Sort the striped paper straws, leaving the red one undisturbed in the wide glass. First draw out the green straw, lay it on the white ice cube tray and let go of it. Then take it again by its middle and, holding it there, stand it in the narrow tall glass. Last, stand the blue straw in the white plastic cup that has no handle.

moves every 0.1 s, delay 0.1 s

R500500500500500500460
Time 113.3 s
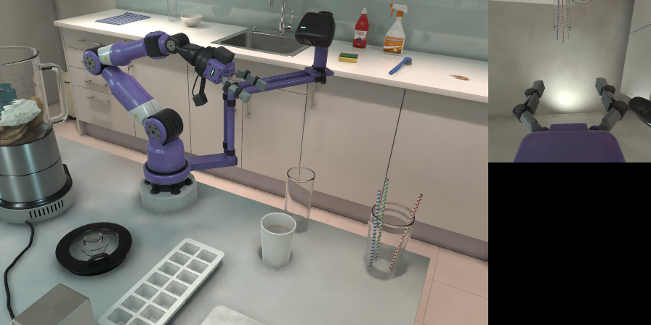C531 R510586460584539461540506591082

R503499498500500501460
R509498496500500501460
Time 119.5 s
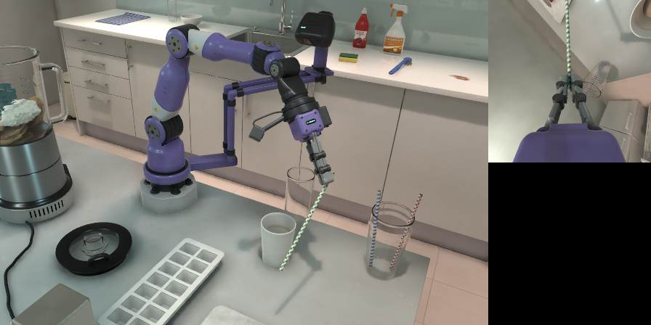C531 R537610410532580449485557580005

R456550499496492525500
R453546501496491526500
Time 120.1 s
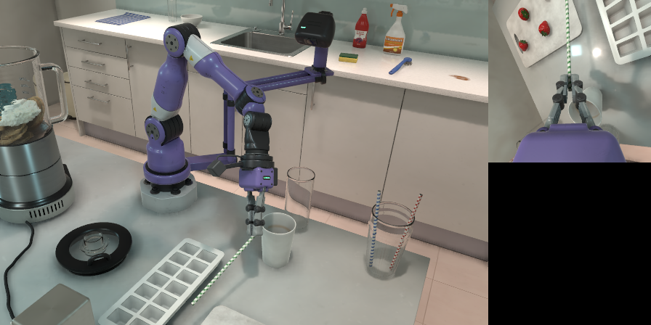C531 R506639411496585447438540568005

R445525511501487528500
R451518511502488525500
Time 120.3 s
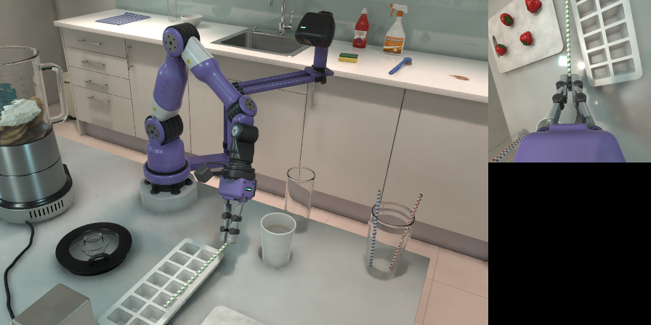C531 R493645414483583446425524561005

R461513509503491520500
R473508507502494513500
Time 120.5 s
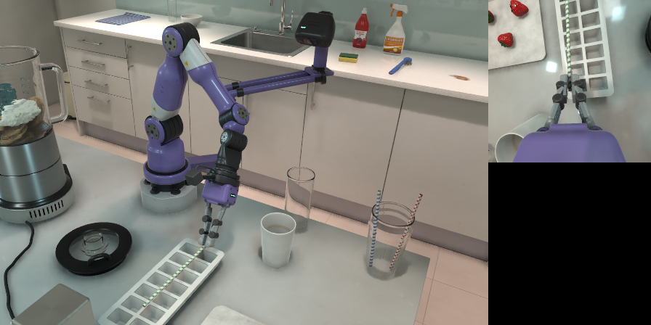C531 R483649416474580446417510554005

R484504504501496508500
hold
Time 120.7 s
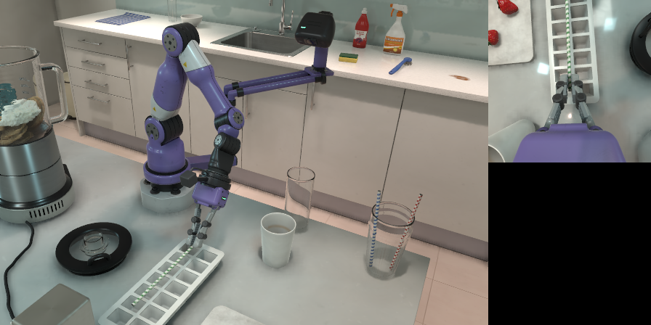C531 R478650418470578446414502551005

hold
R500500500
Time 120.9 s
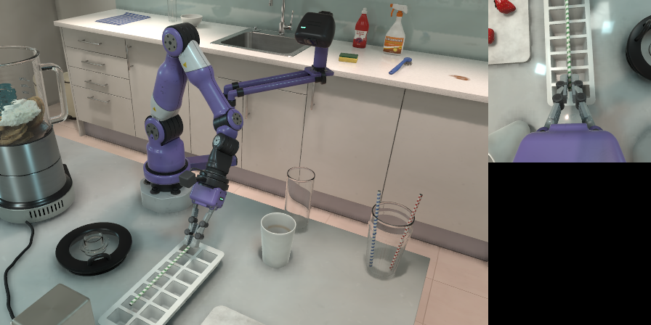C531 R477650418469578446414500550005

hold
R500502500
R500504500
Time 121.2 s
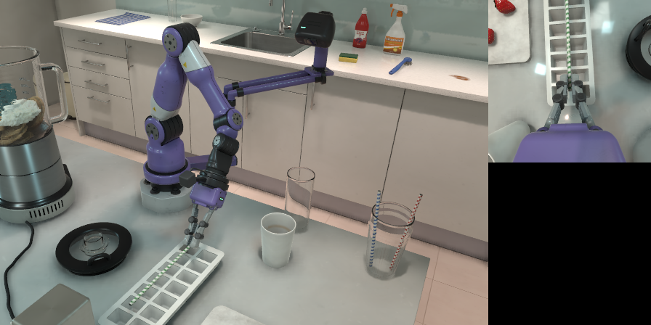C531 R477650418469578446414500551005

R500508500
R500511499
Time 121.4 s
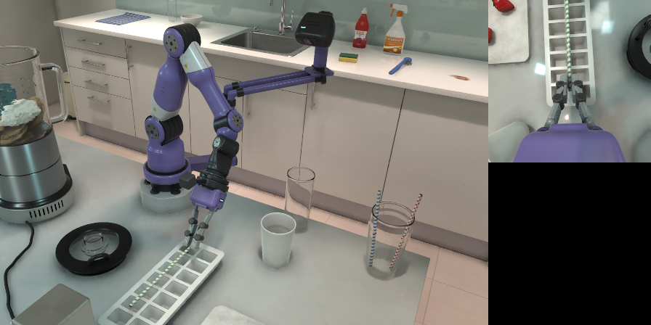C531 R477651418469578446414500551005

R499512499
R499512500500499500500
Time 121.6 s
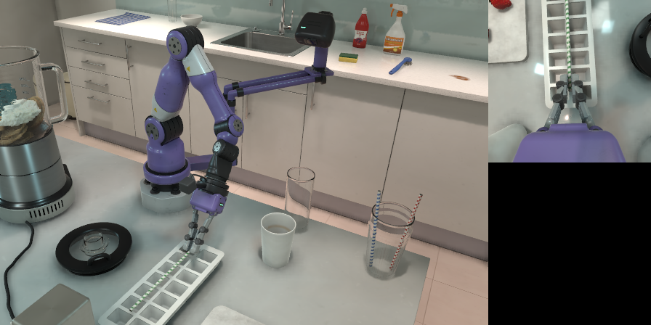C531 R477654417468578446414500551005

R500509500
R500505500
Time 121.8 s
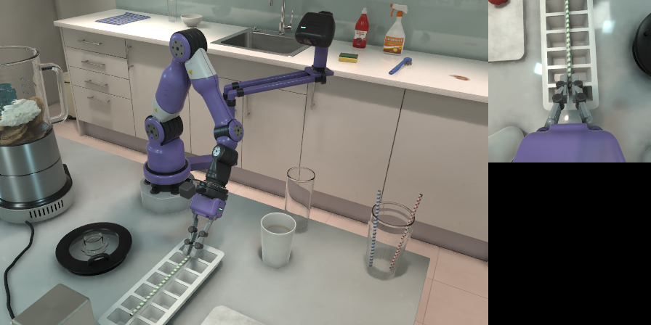C531 R477657417469578446413500550005

R500502500
R500501500
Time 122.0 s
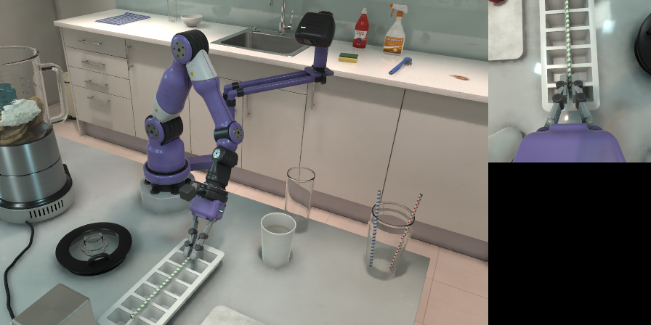C531 R477658417469578446413500550005

hold
hold
R500500500500500500516
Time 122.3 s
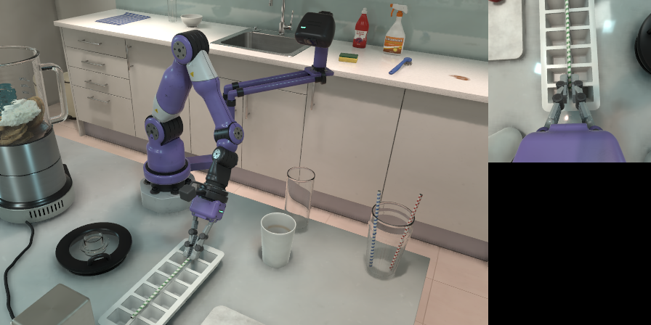C531 R477658417469578446413500550005

hold
hold
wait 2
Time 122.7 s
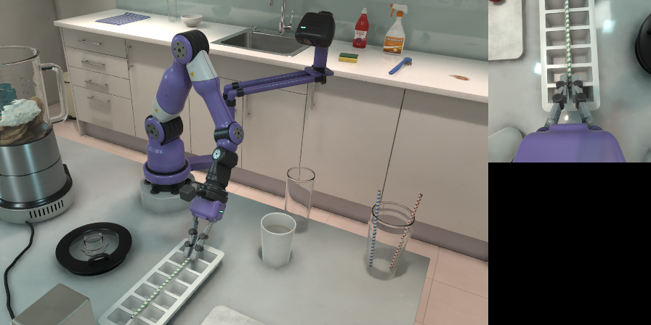C531 R477658417469578446413500550005

hold
hold
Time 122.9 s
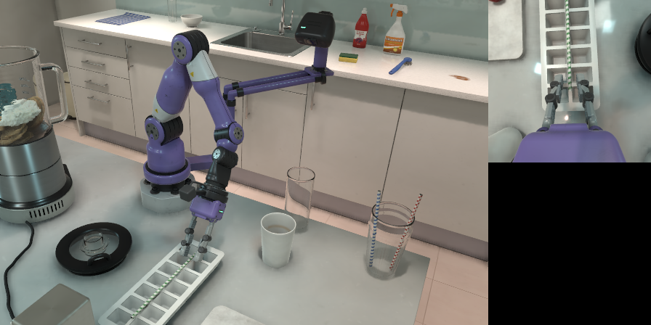C531 R477658417469578446413500550022

hold
R500498500
R500495500
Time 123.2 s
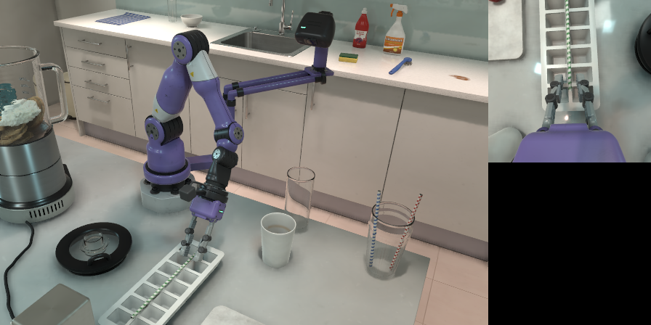C531 R477658417469578446413500550022

R499492498499500501500
R497489493497500501500
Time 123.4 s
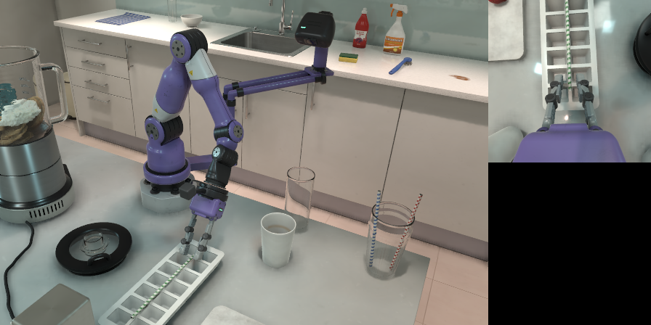C531 R477656417469578445413500550022

R493488486495501502500
R489488478491501504500
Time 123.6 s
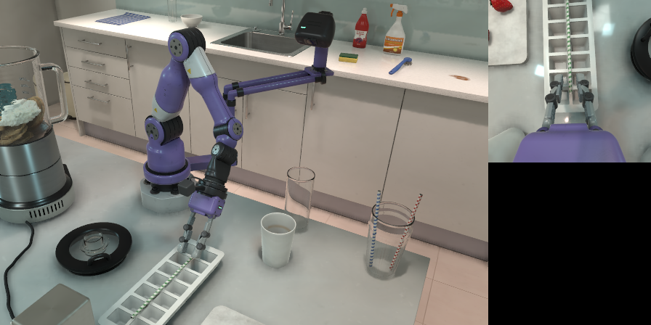C531 R476654415468576443413501550022

R486490473489501506500
R484493472488500507500
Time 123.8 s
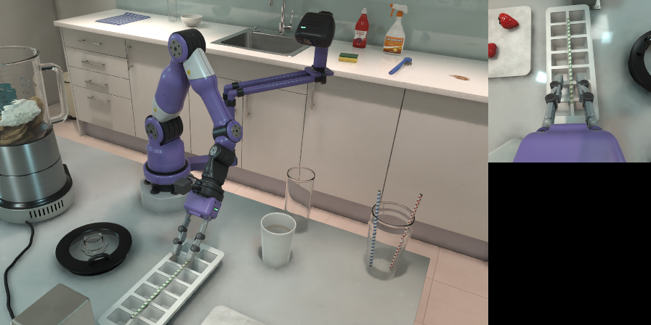C531 R473651410465570438414501551022

R485496476489500506500
R489498483492499505500
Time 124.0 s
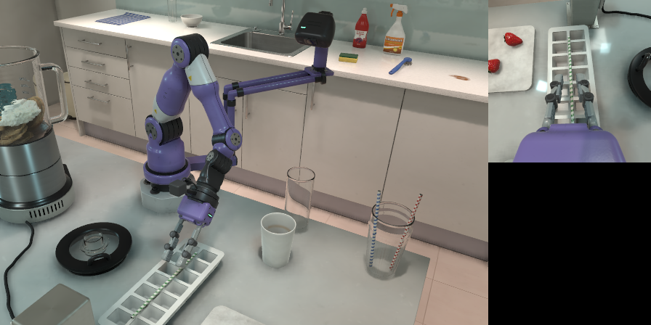C531 R469650404461563433414501551022

R494499490496499504500
hold
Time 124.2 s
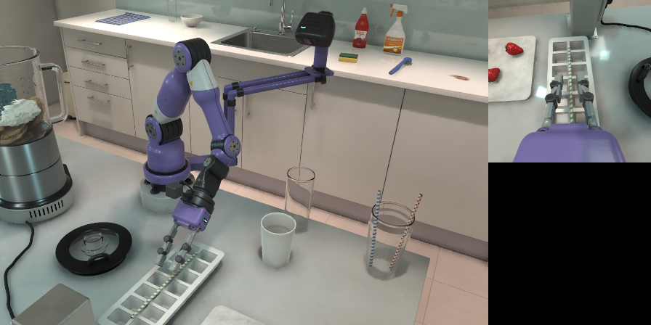C531 R467650401459558430414500550022

R499499500499500500500
hold
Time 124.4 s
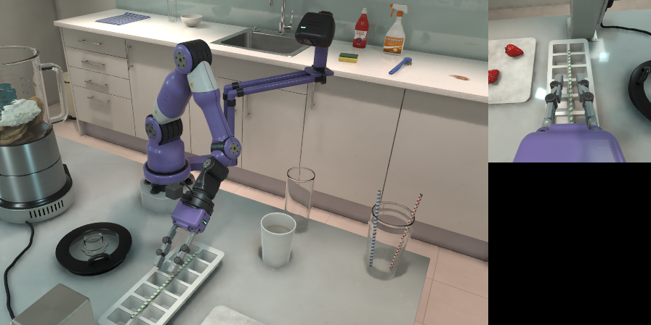C531 R467649400459558430414500550022

R500500500
R500502499
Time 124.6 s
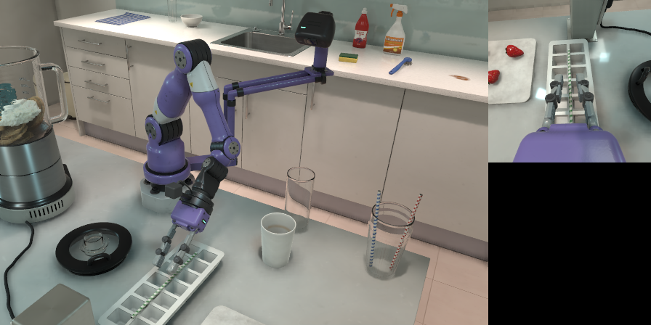C531 R467649400459557429414500550022

R500505499
R500510500
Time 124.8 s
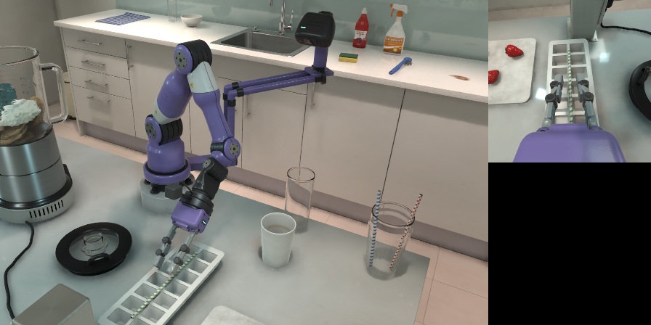C531 R467650400459557429414500550022

R500514500
R500515500
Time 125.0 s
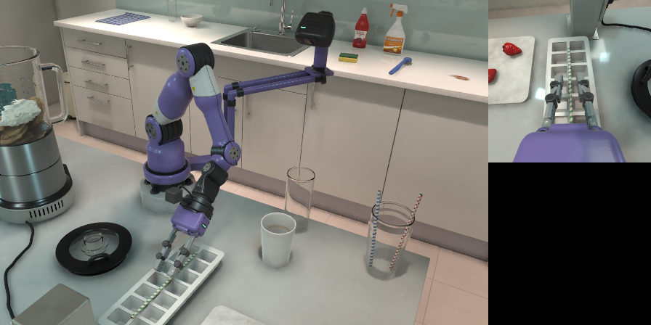C531 R467653400459557429414500550022

R500514500
R500510500
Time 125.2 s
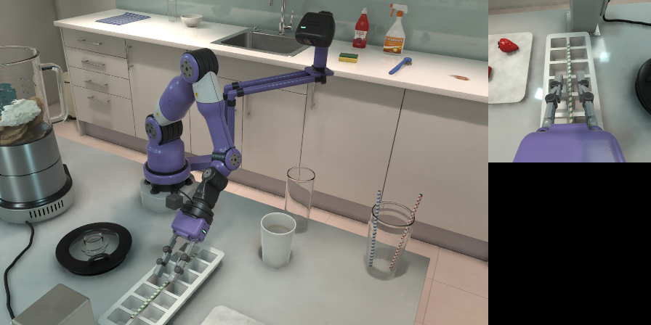C531 R467656400459557429414500550022

R500506500
hold
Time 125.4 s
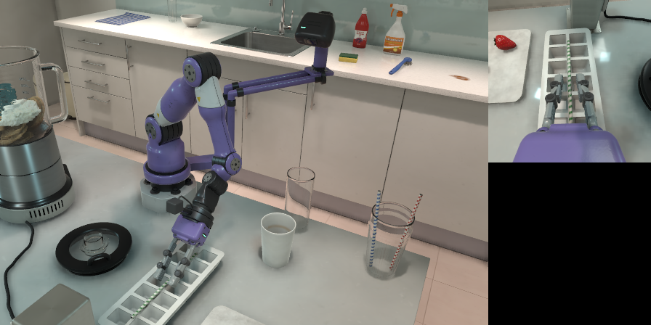C531 R467658400459557429414500550022

hold
R500500500
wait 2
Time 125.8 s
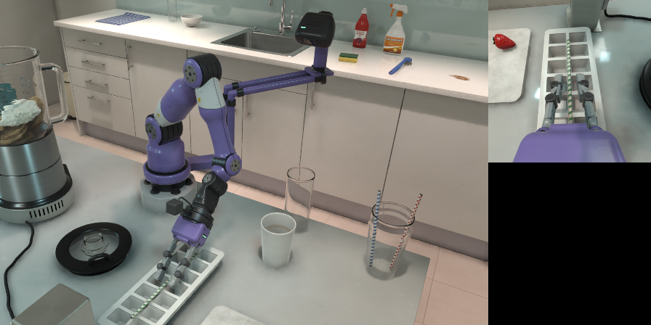C531 R467658400459557429414500550022

R500500500500500500478
hold
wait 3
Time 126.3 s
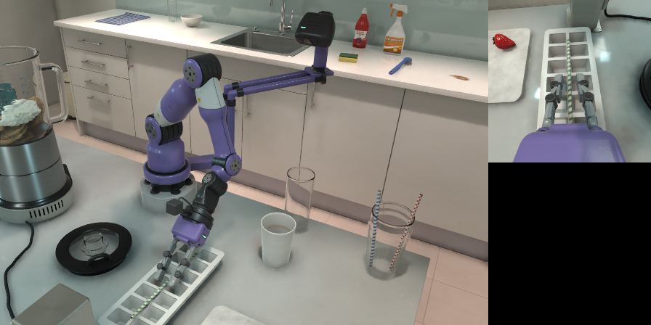C531 R467658400459557429414500550019

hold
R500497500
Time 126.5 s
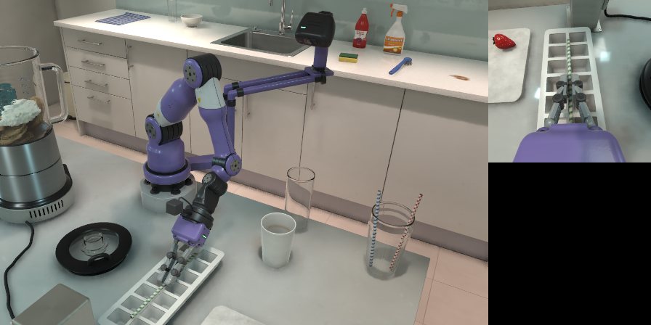C531 R467658400459557429414500550005

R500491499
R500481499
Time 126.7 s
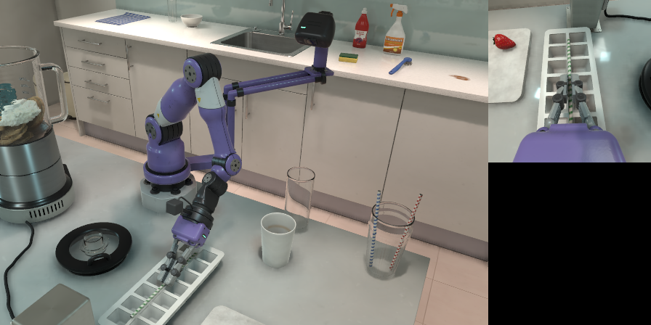C531 R467658400459557429414500550005

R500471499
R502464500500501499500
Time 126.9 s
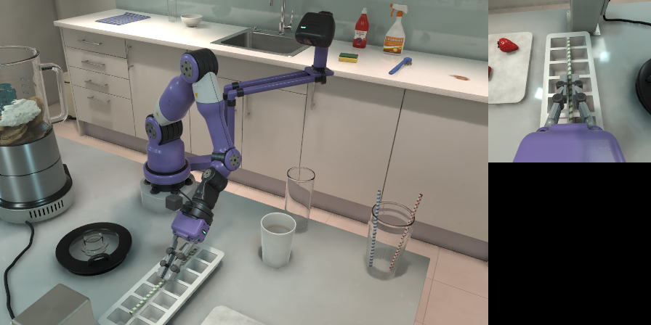C531 R467654400459558429413500550005

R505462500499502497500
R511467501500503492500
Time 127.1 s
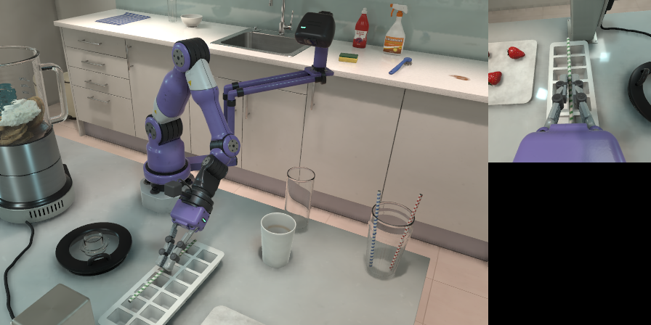C531 R467646400459558429414501551006

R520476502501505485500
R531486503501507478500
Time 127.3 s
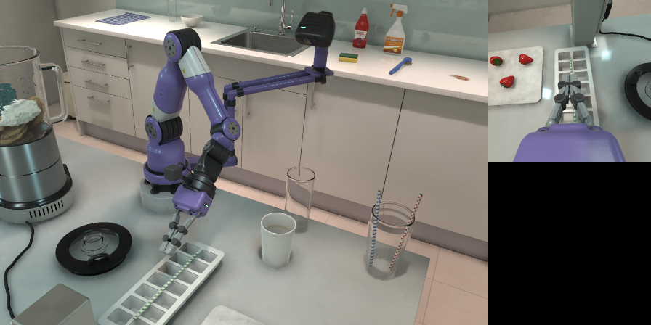C531 R469638400461560430415506552000

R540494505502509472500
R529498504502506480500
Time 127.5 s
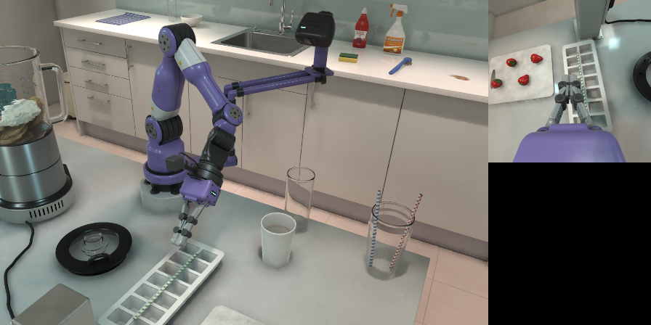C531 R476635401468566432420519557000

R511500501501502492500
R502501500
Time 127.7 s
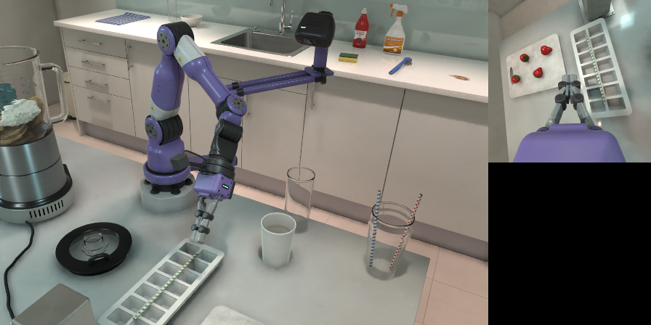C531 R483634402476572435427531561000

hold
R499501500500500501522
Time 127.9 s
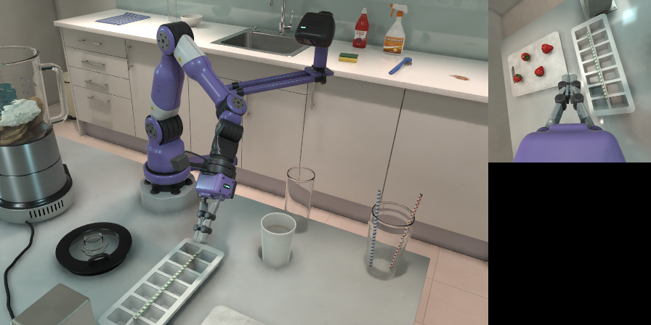C531 R483634402477572435428532562000

R495505498499499504500
R490511497499498507500
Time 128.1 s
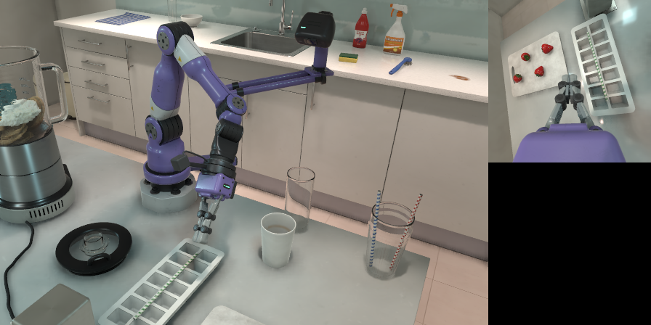C531 R483635402476572435428531562000

R482519496499497513500
R477524495498495517500
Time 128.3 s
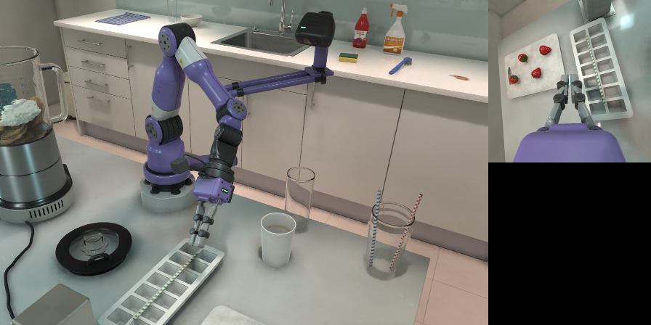C531 R481637401474571434425528560010

R475524496498493519500
R477521498499493518500
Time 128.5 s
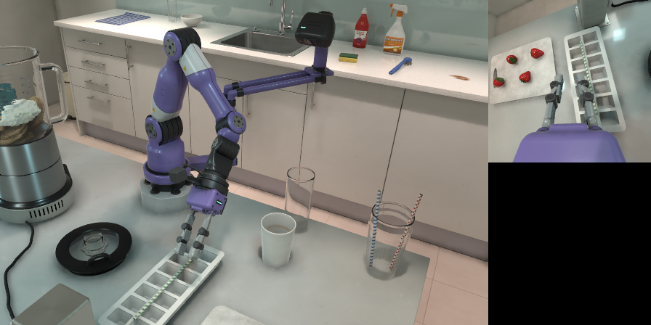C531 R476642400467566432420519557022

R483515500500494514500
R490509501500496509500
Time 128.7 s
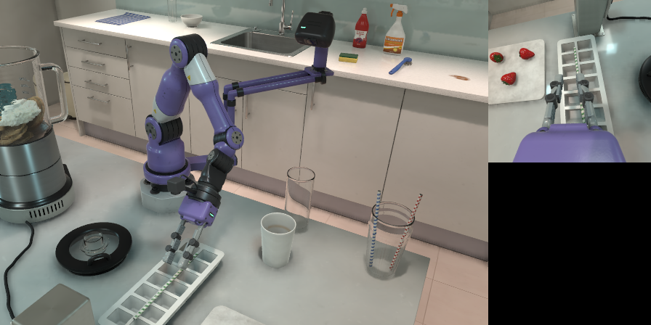C531 R471647399462561430415507553022

R495504501500498505500
R499501500
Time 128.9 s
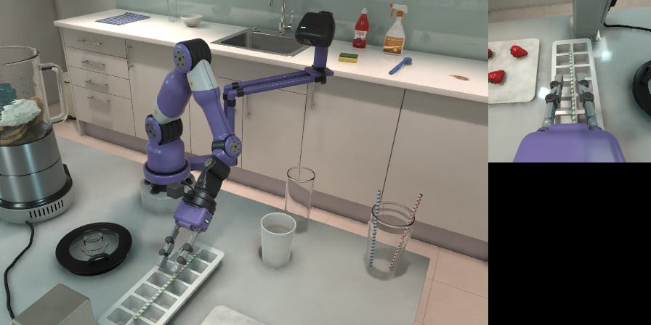C531 R468649399460558429413501550022

hold
hold
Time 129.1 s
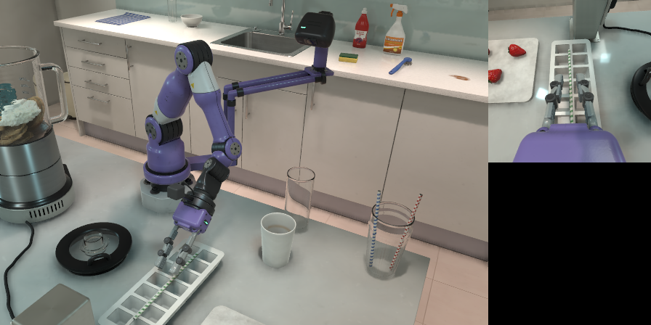C531 R468649399460557429413500549022

R500504500
R500508500
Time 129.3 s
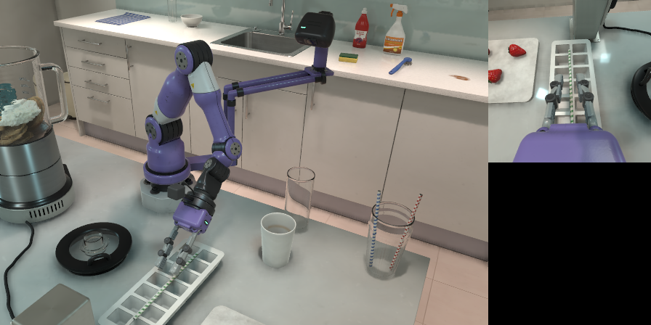C531 R468649399460557429413500549022

R500511500
R500514500
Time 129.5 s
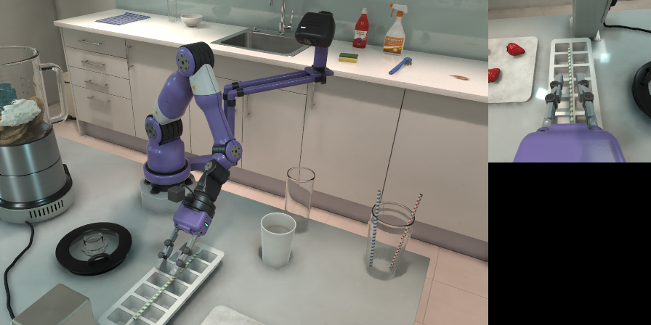C531 R468651399460557429413500549022

R500514500
R500512500
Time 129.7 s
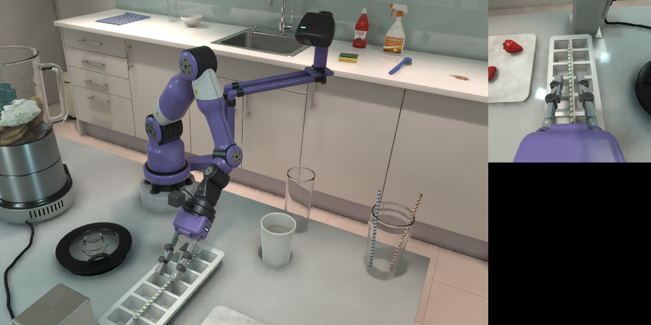C531 R468654399459557429413500549022

R500508500
R500505500
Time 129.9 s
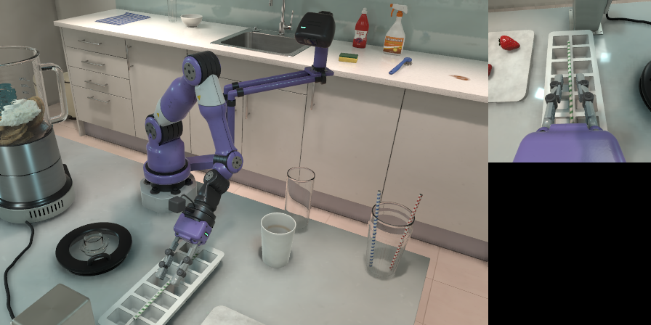C531 R468657399459557429413500549022

hold
hold
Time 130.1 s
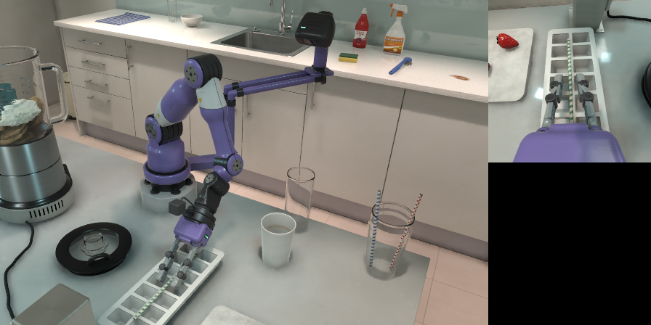C531 R468658399460557429413500549022

hold
R500500500500500500478
hold
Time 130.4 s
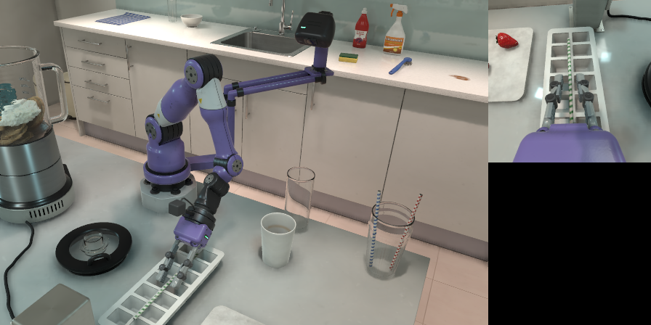C531 R468658399460557429413500549022

hold
hold
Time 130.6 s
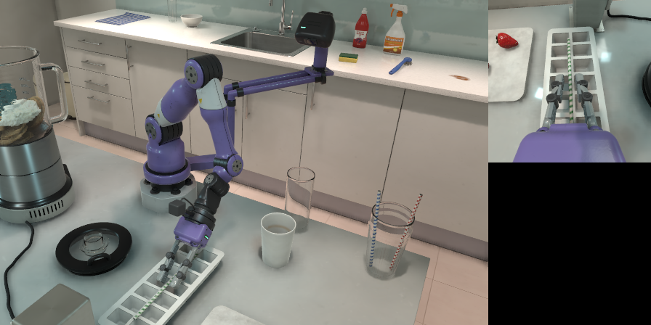C531 R468658399460557429413500549012

hold
hold
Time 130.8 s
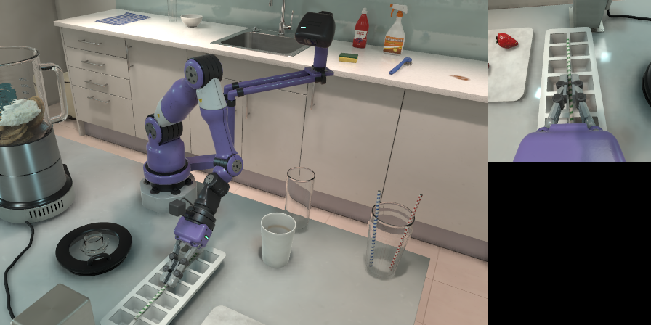C531 R468658399460557429413500549005

R500497500
R500491500
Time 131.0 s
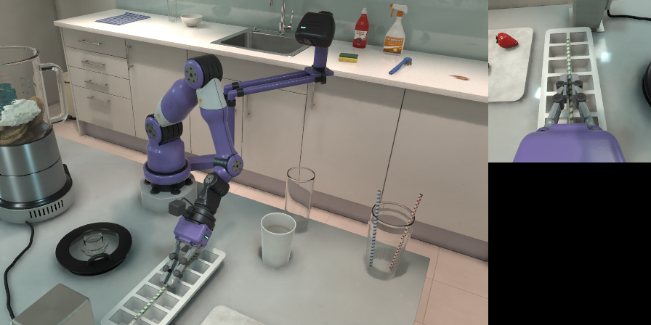C531 R468658399460557429413500549005

R500481499
R501471499
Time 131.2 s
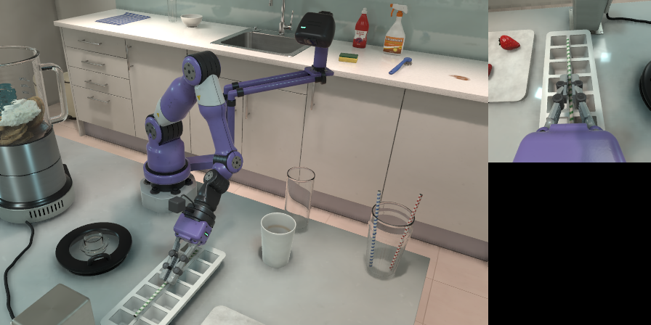C531 R468655399460557429413500549005

R502464499500501499500
R504461500500501496500
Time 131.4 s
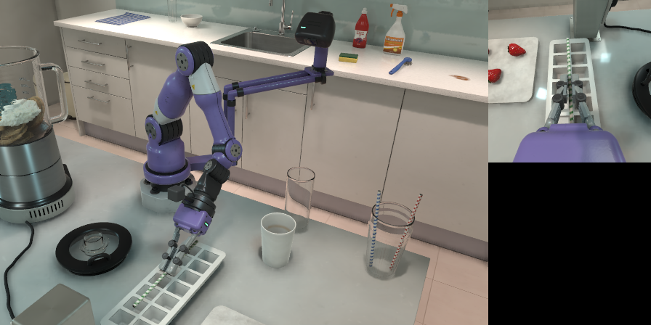C531 R468648399460558429413500549005

R511466501500503491500
R520477502500505485500
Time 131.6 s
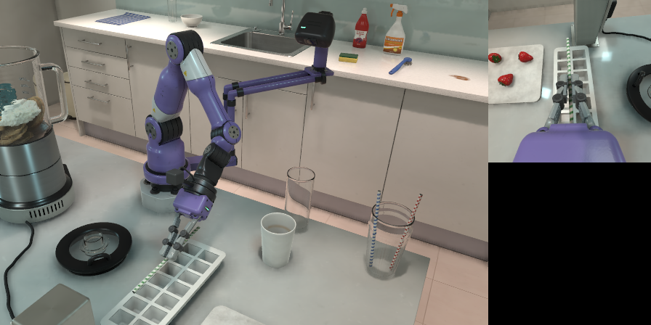C531 R470640399462559429414504550005

R530487503502507478500
R541494505503509472500
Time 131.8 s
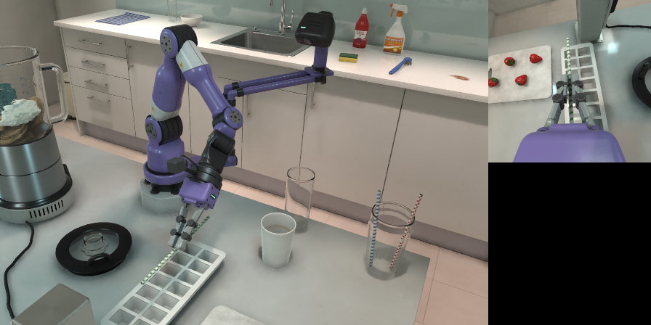C531 R475636400467564431417515554005

R548495509505510469500
R552493512507511468500
